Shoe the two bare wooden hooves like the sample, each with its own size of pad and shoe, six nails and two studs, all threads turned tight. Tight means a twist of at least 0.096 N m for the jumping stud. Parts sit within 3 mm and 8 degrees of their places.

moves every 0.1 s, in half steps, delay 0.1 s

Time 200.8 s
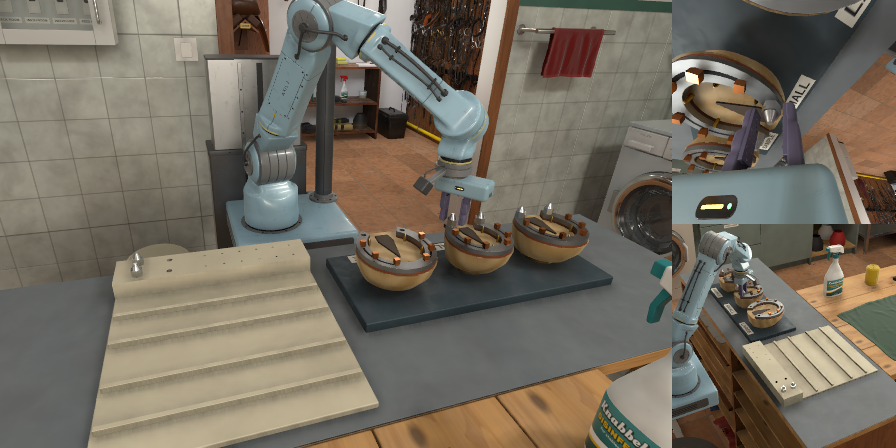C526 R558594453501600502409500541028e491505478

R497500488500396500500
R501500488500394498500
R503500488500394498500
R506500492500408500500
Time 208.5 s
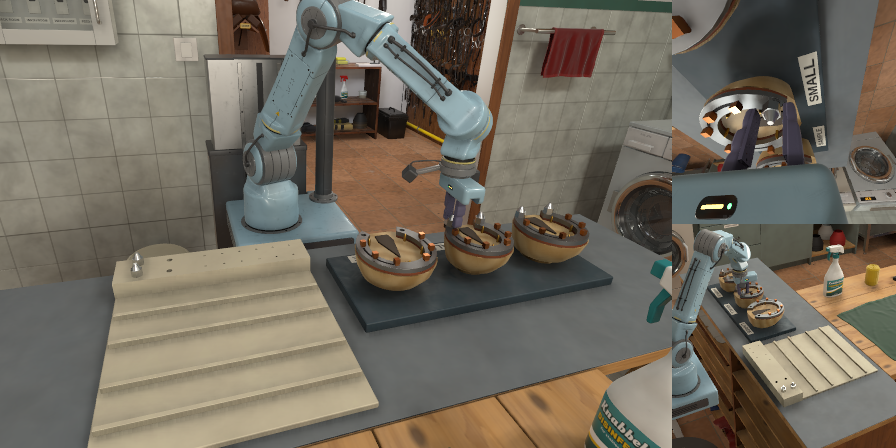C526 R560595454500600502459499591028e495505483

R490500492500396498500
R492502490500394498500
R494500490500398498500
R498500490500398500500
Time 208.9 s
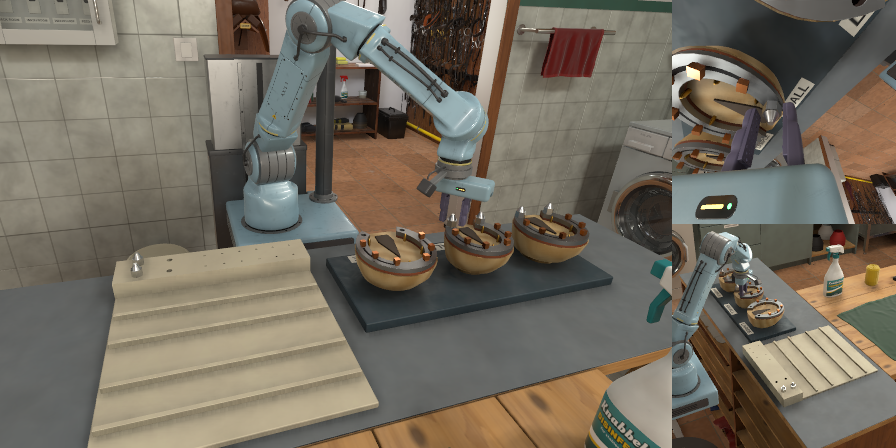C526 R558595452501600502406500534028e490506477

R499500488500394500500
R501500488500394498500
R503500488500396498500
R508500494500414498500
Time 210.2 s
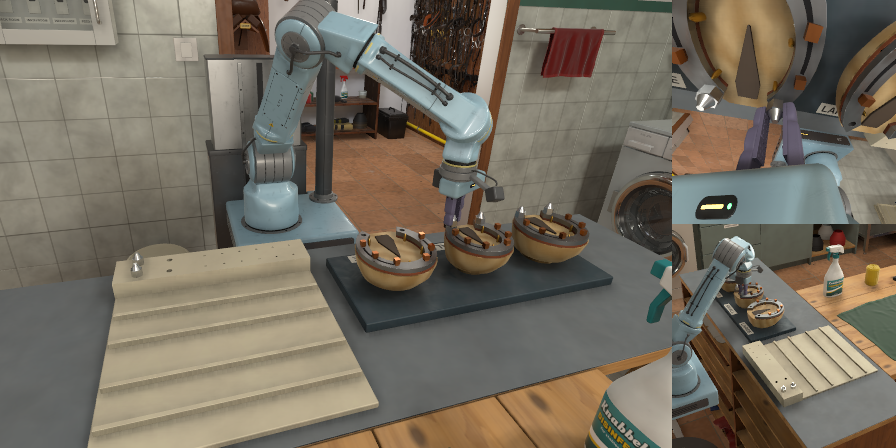C526 R559595450500600502428501430017e487511468

R498504502500550500500
R498506504500576500500
R498508506500596502500
R498508508500604502500
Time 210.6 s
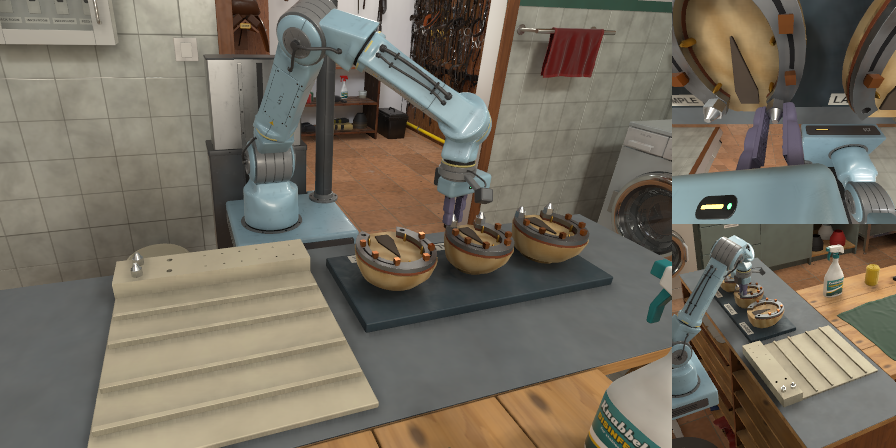C526 R559595451501600502406501467017e489509472

R500508508500606502500
R500508506502604502500
R502508506502606502500
R502508506502608504500
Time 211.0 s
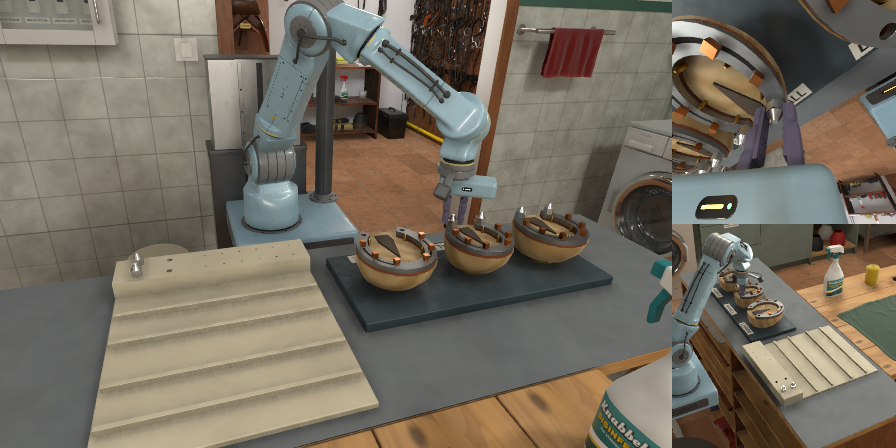C526 R559595452501600502411501545017e492506478

R504508506502608504500
R504508504502612504500
R504508502500610504500
R506508502500610504500
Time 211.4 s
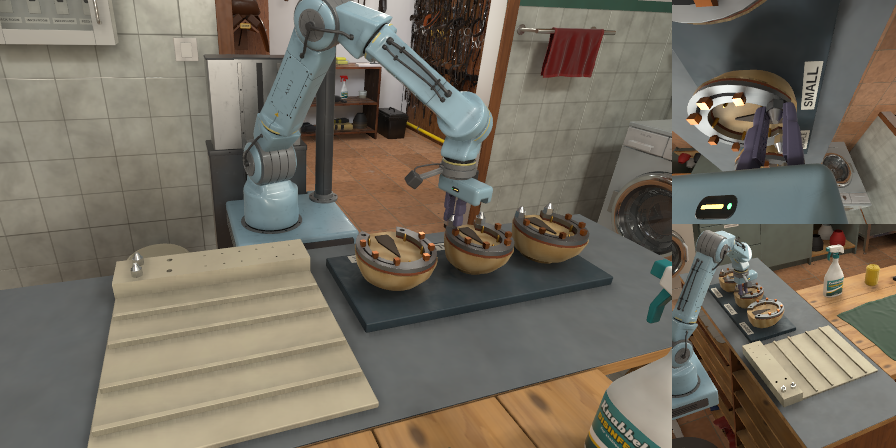C526 R561595453501600501472499596017e496505484

R506508500502610502500
R504508498502610502500
R504508498502610504500
R504508496502612502500
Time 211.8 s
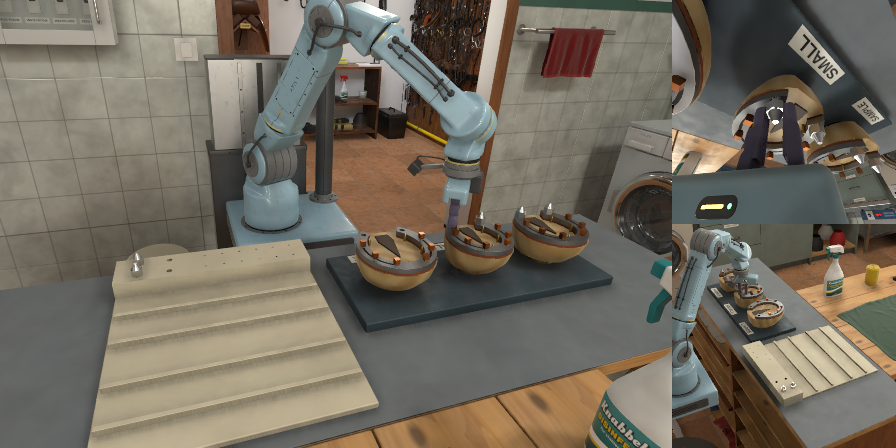C526 R562595453501600501552499585017e501505489

R502508496502610502500
R500508494502612502500
R500508494502610502500
R498508494502610502500
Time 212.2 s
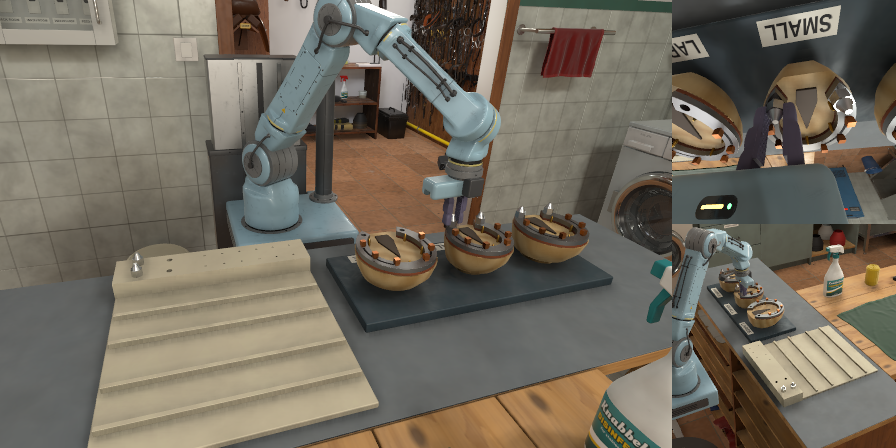C526 R563595451501600500598499518017e505505493

R498508494502610502500
R496508496502610502500
R494508496502610502500
R494508496502612502500
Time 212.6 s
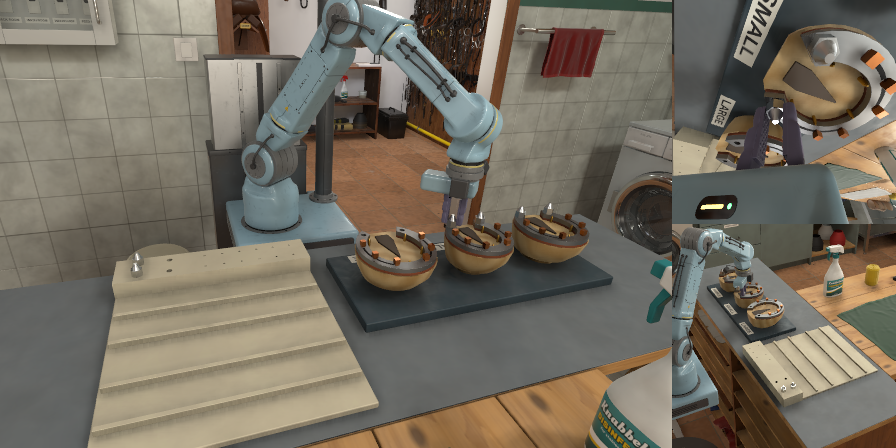C526 R563595450501600501580500440017e509506497

R492508498502612502500
R492508500502612500500
R492508500500612502500
R492506502500608502500
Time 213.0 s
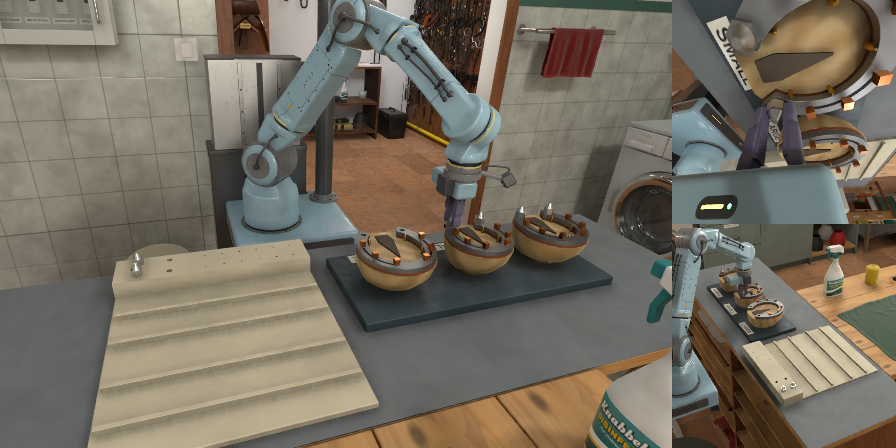C526 R561595449501600501507501400017e513507502

R492506504500608502500
R494504504500594502500
R494502504500572502500
R496502504500544500500
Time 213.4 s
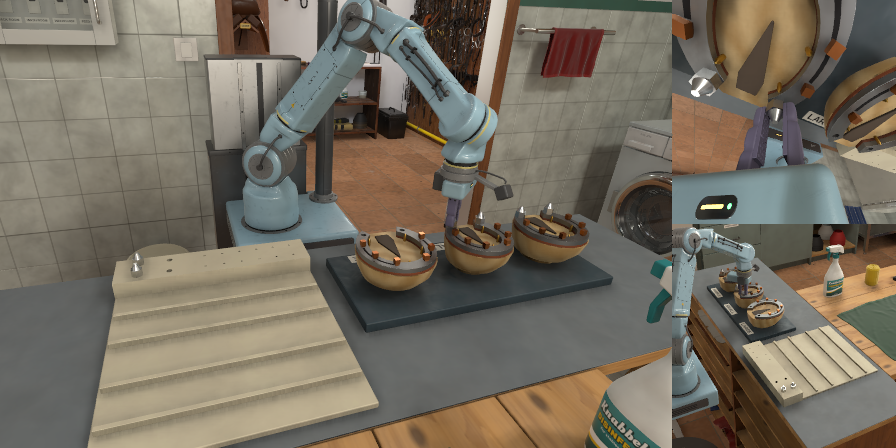C526 R560595449501600501438502421017e517508507

R498502502
hold
hold
R500502500500500502511
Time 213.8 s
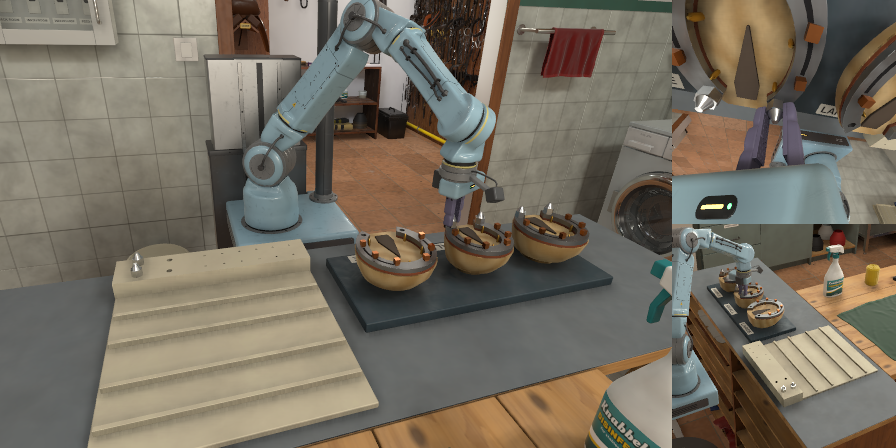C526 R560595450501600501429502430017e517508508

hold
hold
R500500502
R500500500500492498500
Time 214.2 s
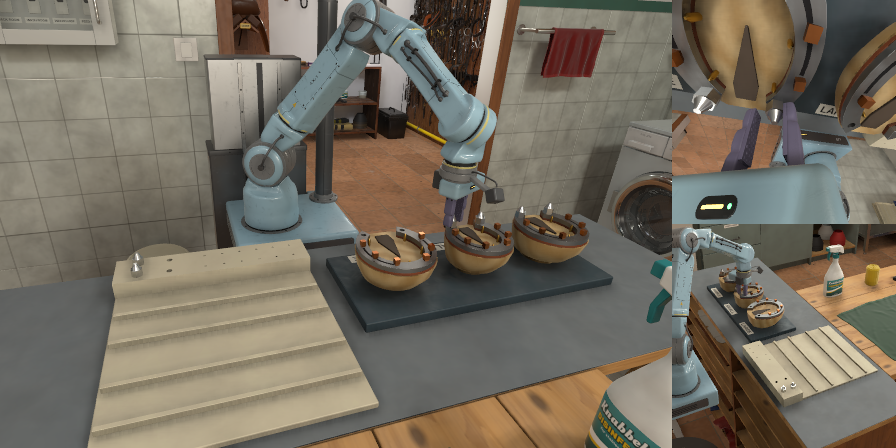C526 R560595450500600501429501430028e517508508

R498498494500472498500
R498498490502448500500
R504500490502418500500
R512500493500398500500
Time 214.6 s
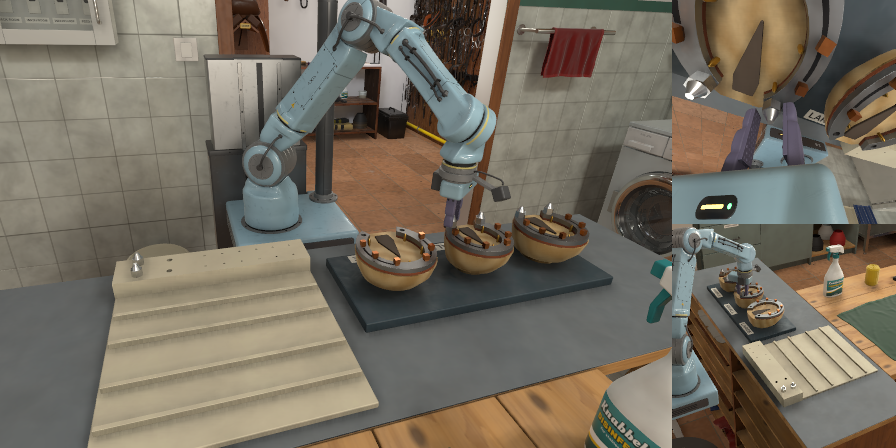C526 R560595448500600502461502408028e515507504

R514500497500392498500
R512500501500392498500
R510500502500392498500
R512500505500390500500
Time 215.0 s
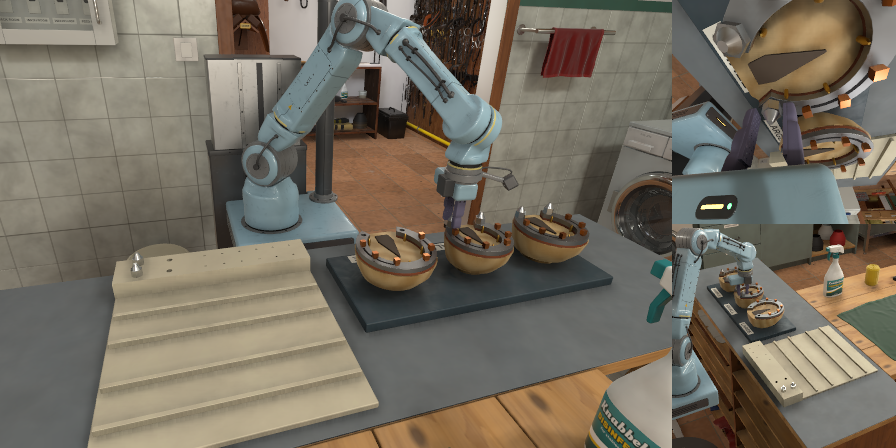C526 R562595448501600501541501409028e511507498

R510500508500390500500
R508500510500390500500
R506500510500390498500
R505500512500392498500
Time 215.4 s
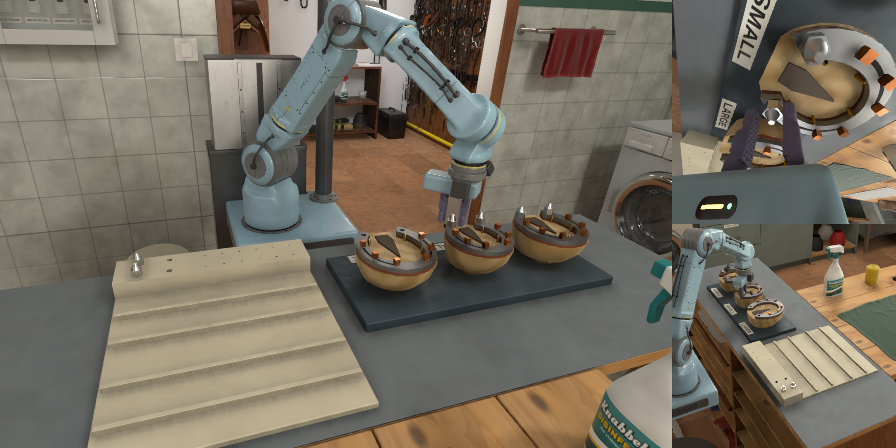C526 R564595450501600501596500471028e508506494

R501500514500392500500
R499500514500392500500
R494500510500392500500
R492500510500392498500
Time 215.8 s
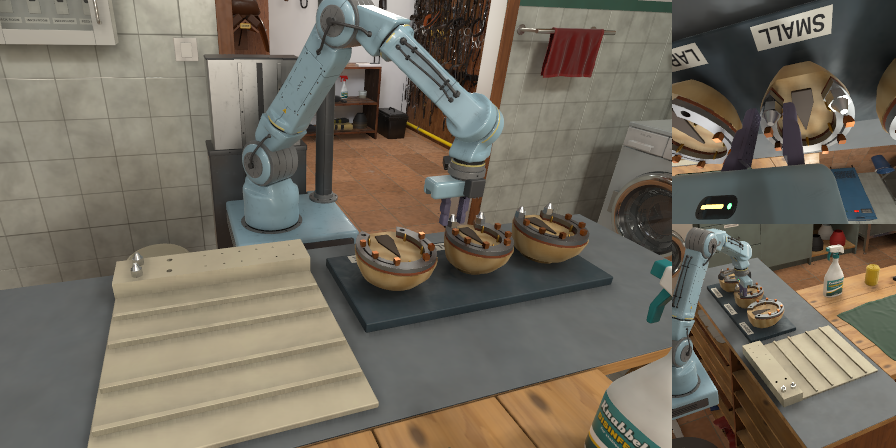C526 R564595453500600501586499551028e504505490

R490500508500390498500
R490500506500390498500
R488500505500390500500
R488500503500390500500
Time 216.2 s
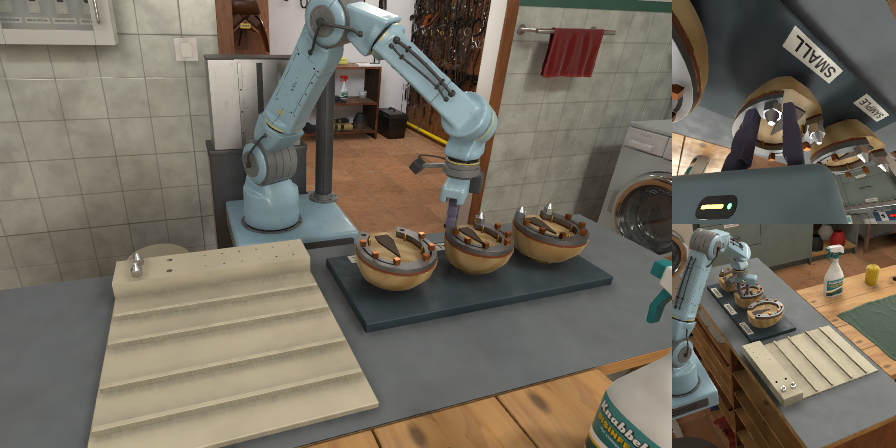C526 R562595454501600502520498598028e499505486

R488500501500390498500
R488500497500396498500
R490500494500396498500
R490502492500396498500
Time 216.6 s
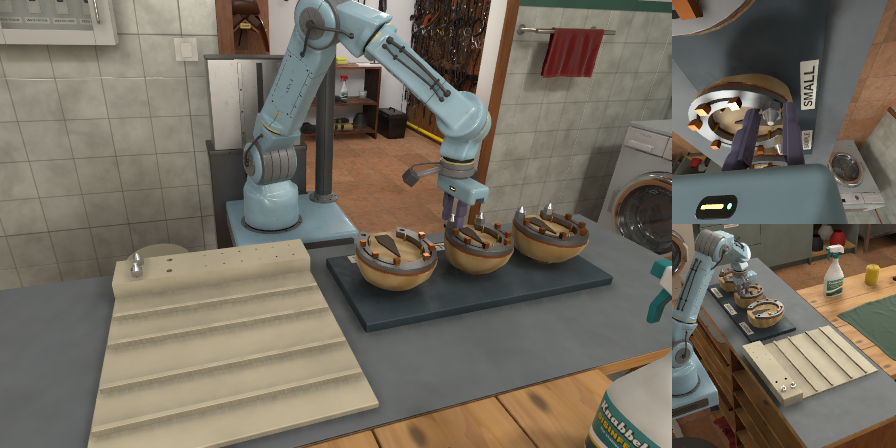C526 R559595454501600502442499582028e494505482

R492500490500396498500
R494500490500398498500
R495500488500394500500
R497500488500396500500
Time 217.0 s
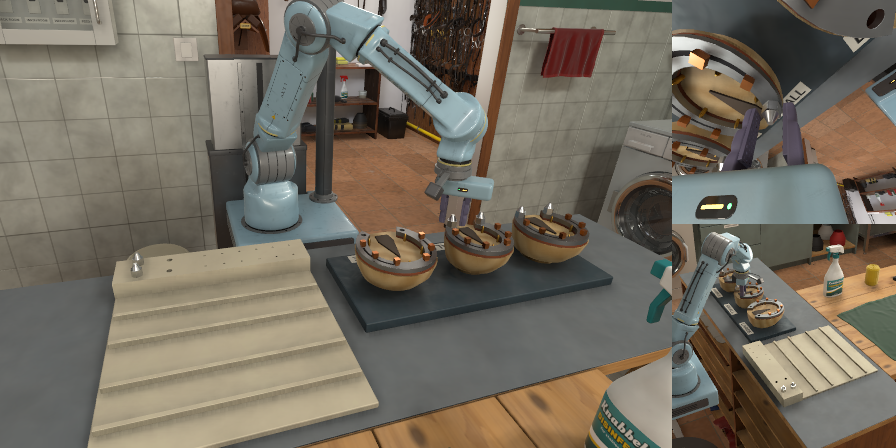C526 R558595452500600502401500516028e490507476

R501500488500396498500
R503500488500396498500
R508500492500410498500
R510500500500432498472
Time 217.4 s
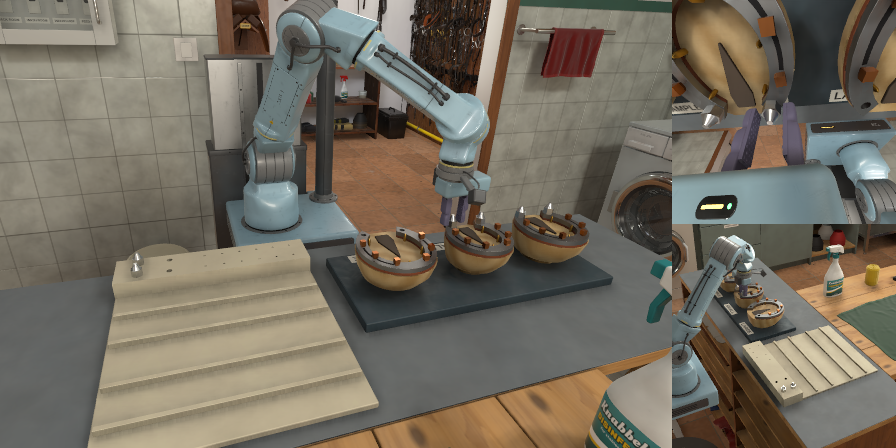C526 R558595449500600502417501444028e487510469

R508500502500458500500
R504500502500484500500
hold
hold
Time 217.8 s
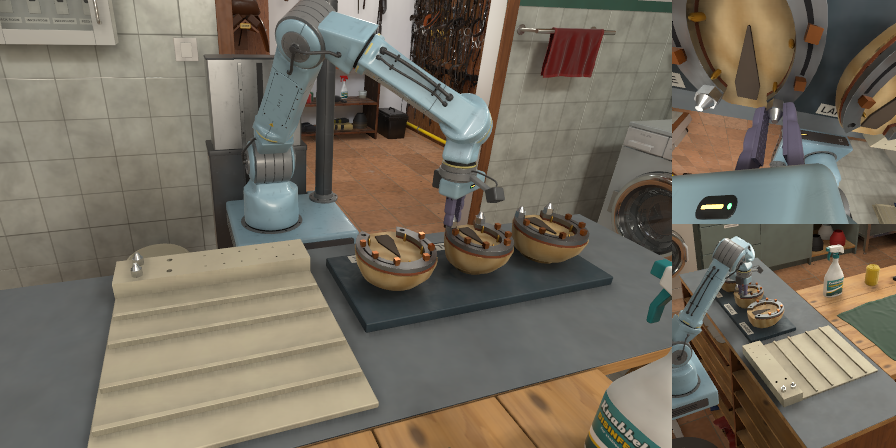C526 R559595450500600502429502430017e487511468

hold
hold
hold
R500504500500524500500
R498508502500550500500
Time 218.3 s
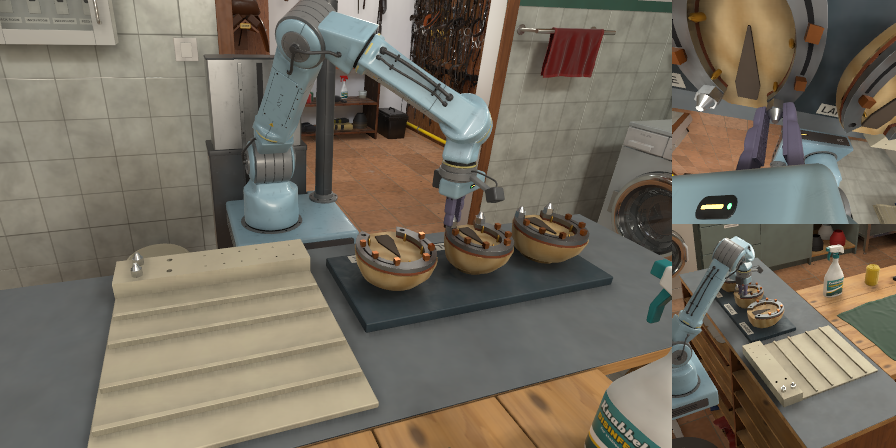C526 R559595450500600502427502431017e488511468

R498510504500574502500
R498514506500592502500
R498514506500606502500
R500514506502608502500
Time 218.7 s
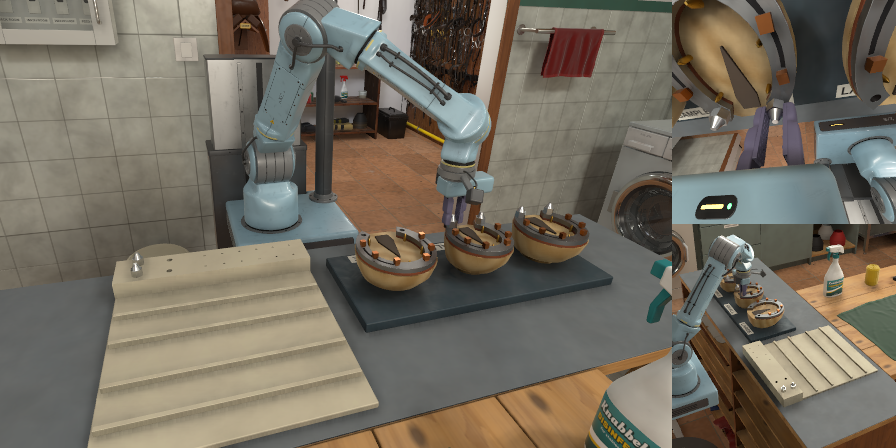C526 R559595451501600501401501485017e490508474

R500514506502608502500
R502514506500608504500
R504514506500612504500
R504514506502608504500
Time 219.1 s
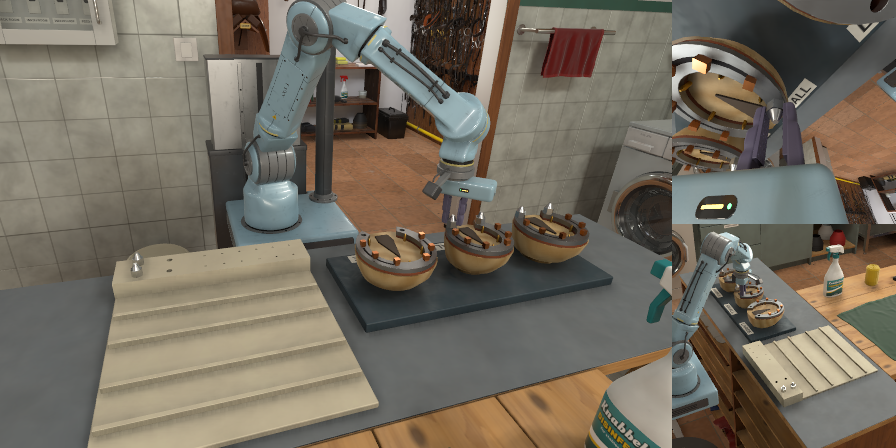C526 R560595453501600501422500562017e493506480

R504514504502608502500
R506514502502610502500
R506514500502608504500
R506514500502610504500
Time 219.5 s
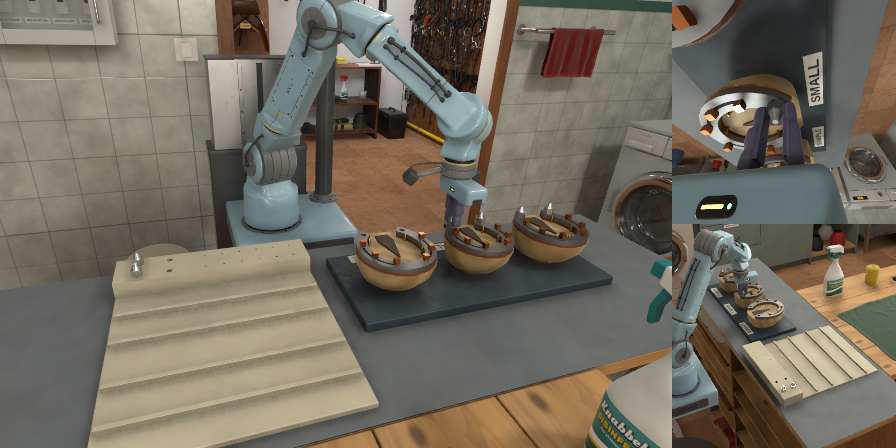C526 R561595453502600501492499600017e498505485

R506514498502610502500
R504514498502608502500
R504514496504610504500
R502514494504612502500
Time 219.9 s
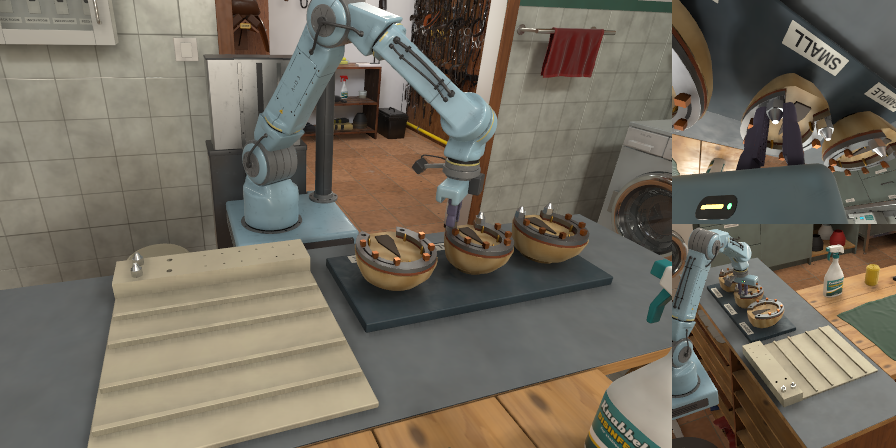C526 R563595453501600500568499574017e502505490

R502514494502608502500
R500514494502610502500
R498514494502610502500
R496514494502610502500
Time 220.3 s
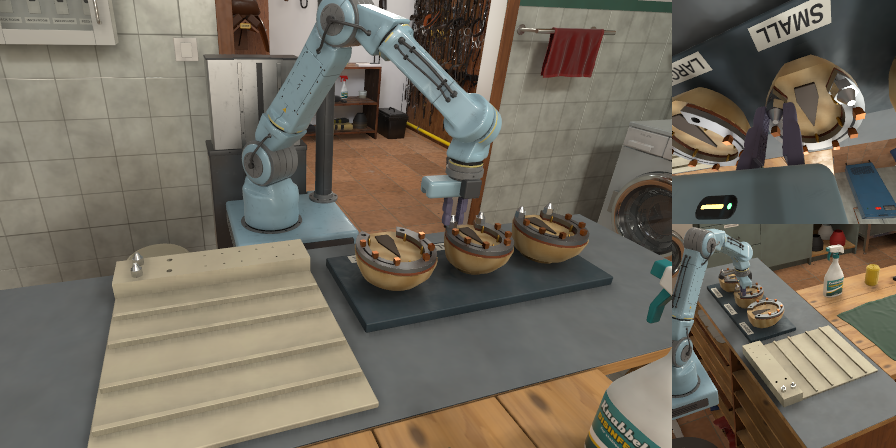C526 R563595451501600501600499501017e506505494

R494514494502610502500
R494514494502608502500
R492514496502610502500
R492514496502608502500
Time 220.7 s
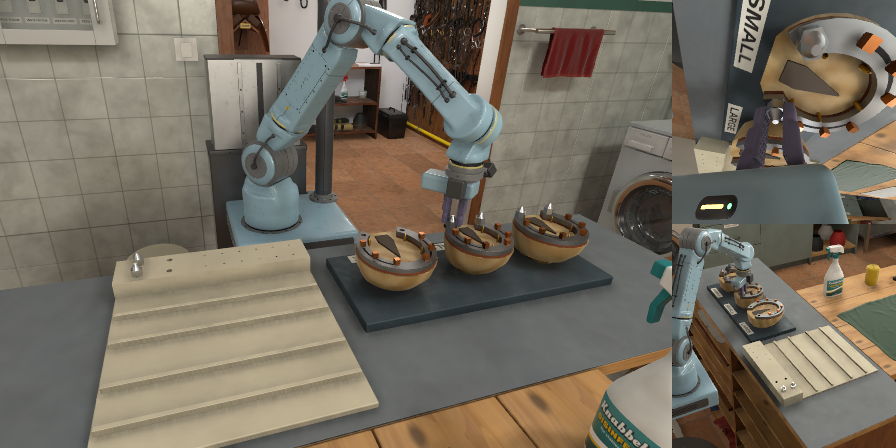C526 R563595450501600501568500427017e510506498

R492514498500588502500
R494514500500566502500
R496512500500542502500
R496512500500528502500
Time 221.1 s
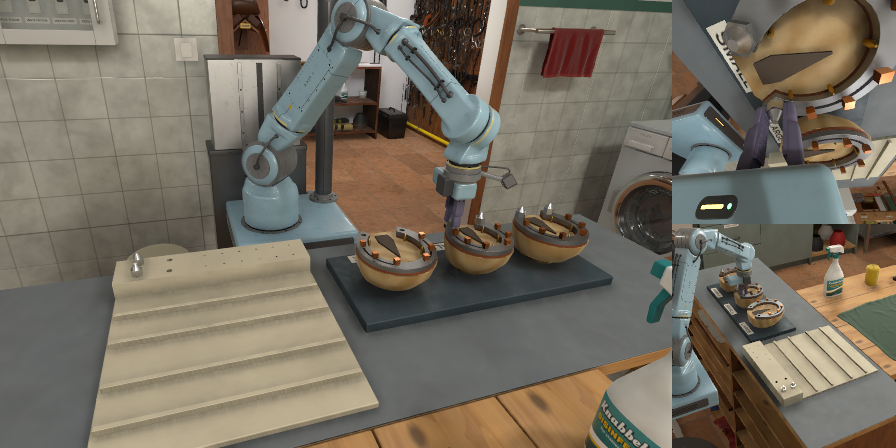C526 R562595449501600501516501401017e513507501

hold
R498512500500506502500
hold
hold
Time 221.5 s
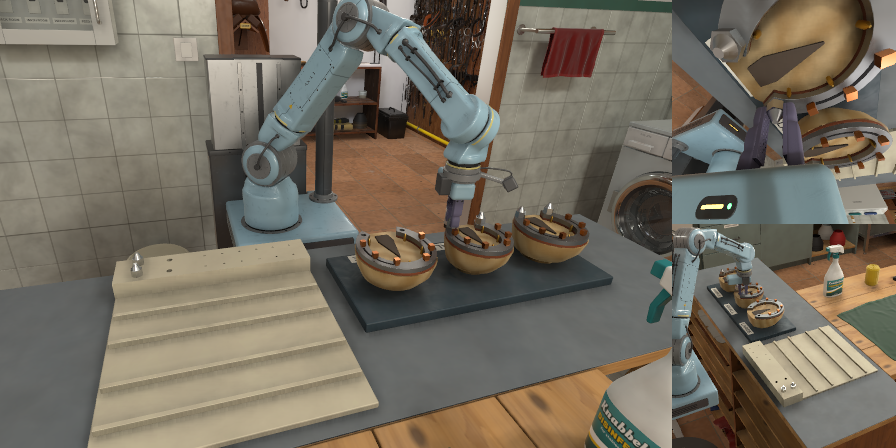C526 R561595449501600501508501400017e513507502

R498512500500500502500
R498512500500498502500
R498506500
R498502500500500500510
R498500500500500500509
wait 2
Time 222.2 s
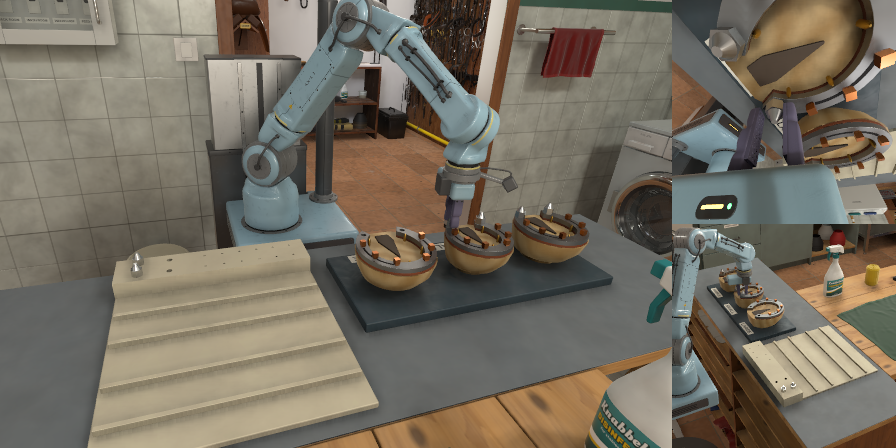C526 R561595449501600501508501400026e513507502

hold
R502498498
R502492496
R500480496
R496470498500498500500
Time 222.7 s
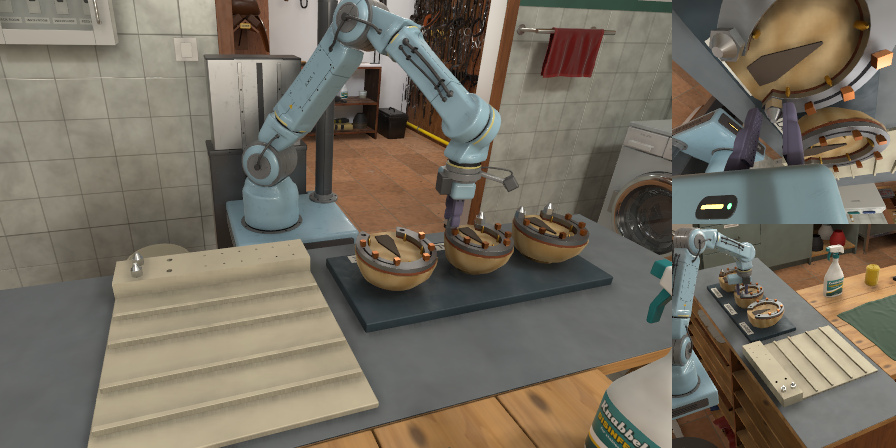C526 R561594449500600501508501400026e512506502

R486468497500494500500
R468472494500490500500
R437484489500480500500
R411496484500472500500
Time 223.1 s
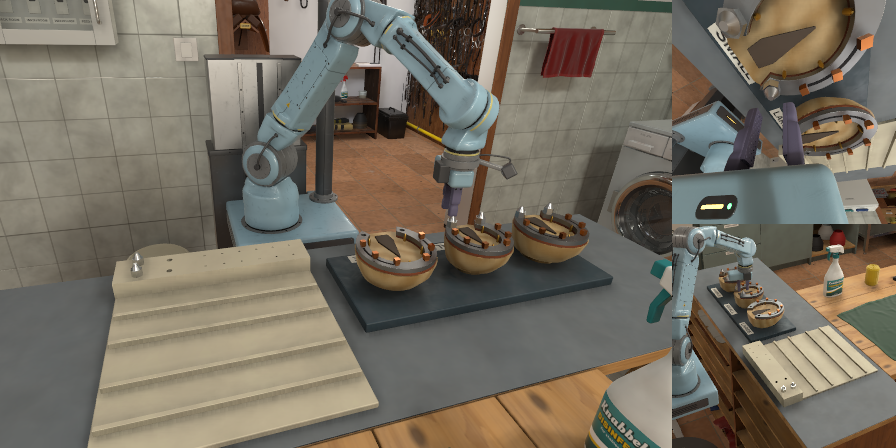C526 R556588447501600501515501401026e506502502

R407502482500468500500
R409504484500466502500
R409508484500464502500
R403508483502464500500
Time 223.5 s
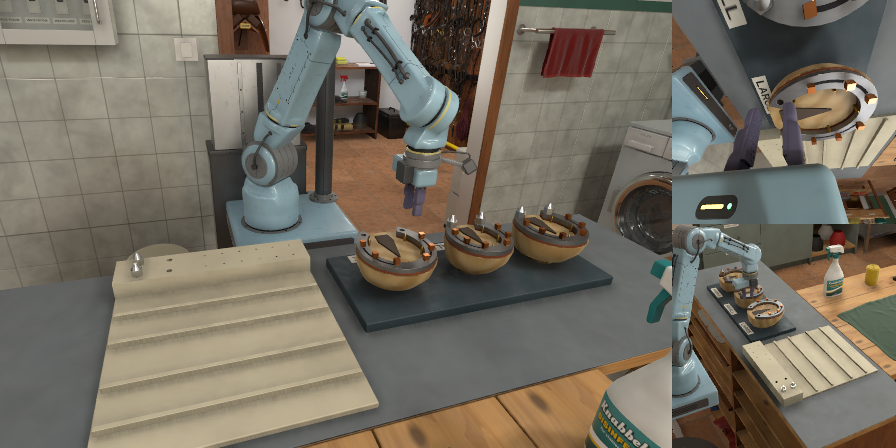C526 R536588444500600501539501408026e494497501

R399508483502464500500
R399508483500464502500
R399508483500466502500
R399508481500468500500
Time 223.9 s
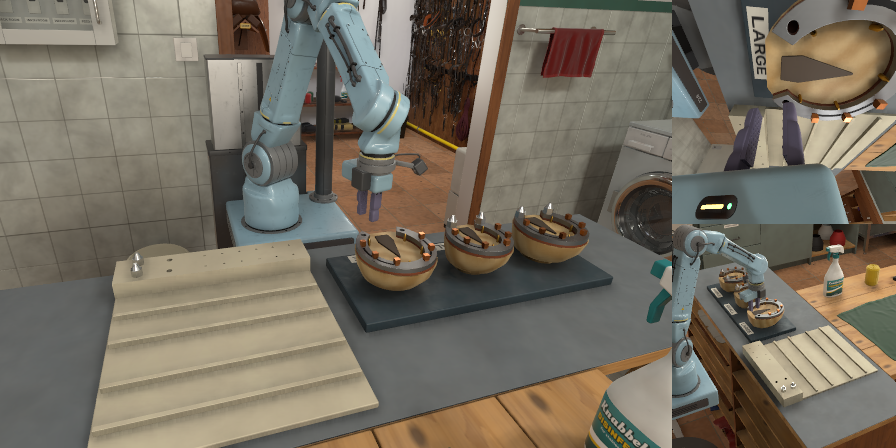C526 R514590440500600501562501422026e484495500

R403510483500466500500
R409510484500466500500
R409510484500466502500
R403512483500464502500
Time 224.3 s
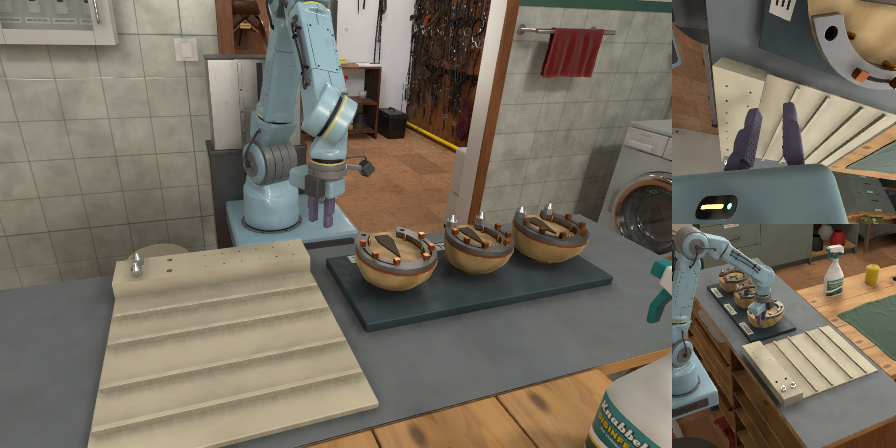C526 R493592436500600501580500440026e476493498

R399512483500464500500
R399512483500464500500
R401512483500464500500
R399514483500464500500
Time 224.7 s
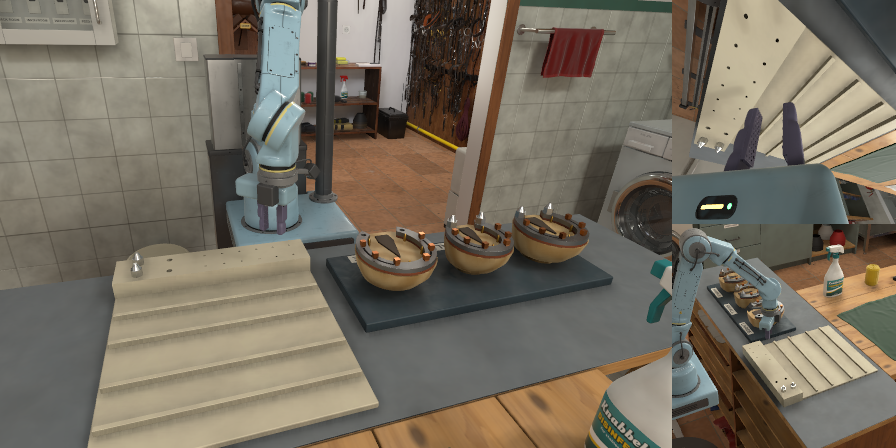C526 R471595432500600501593500464026e470494494

R401512483500464500500
R403510483500464502500
R401512481500464502500
R399514483500464500500
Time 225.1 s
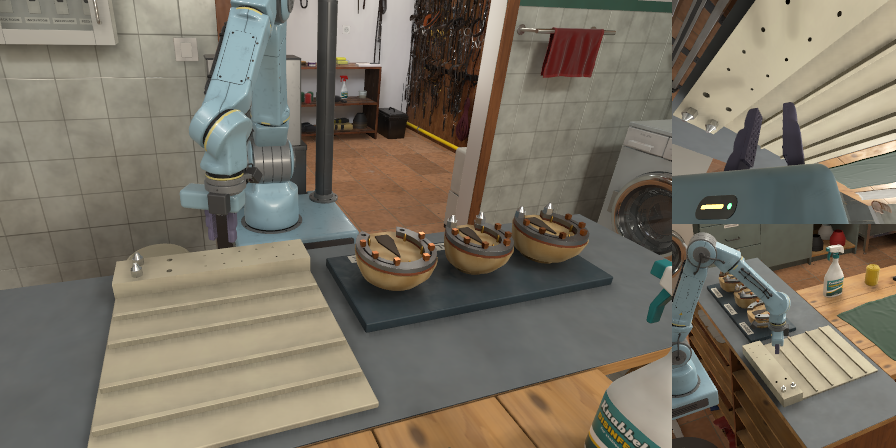C526 R449598427500600501600500491026e463496487

R401512483500466500500
R401512483500466500500
R405512483500464500500
R415512486498468500500
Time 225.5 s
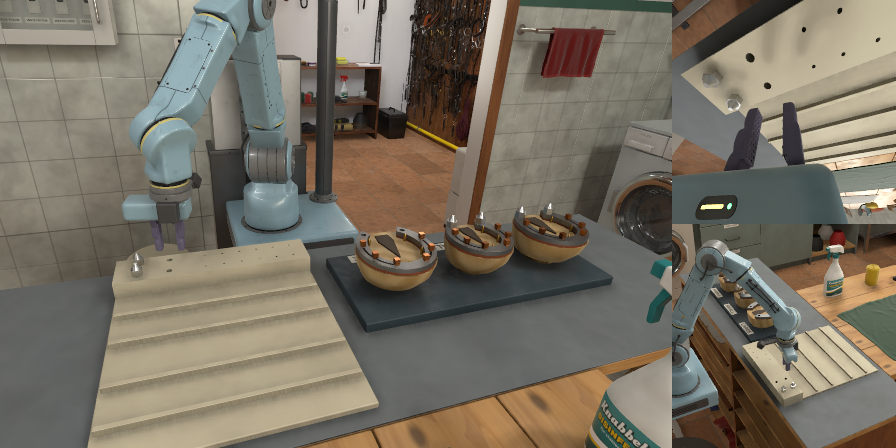C526 R427601423500600501598500518026e453500480

R441512491498480500500
R474514495500492500500
R494510498
R498506500
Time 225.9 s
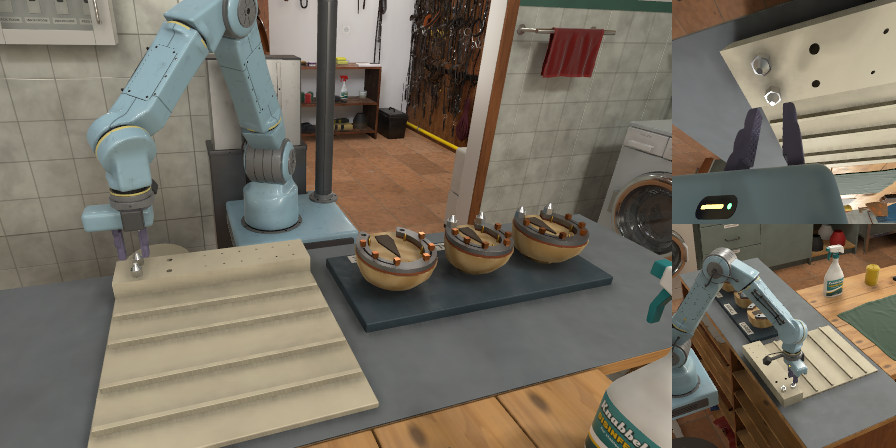C526 R417603421500600500595499531026e448502476

R498502500
R500500500500498500500
R500500500
hold
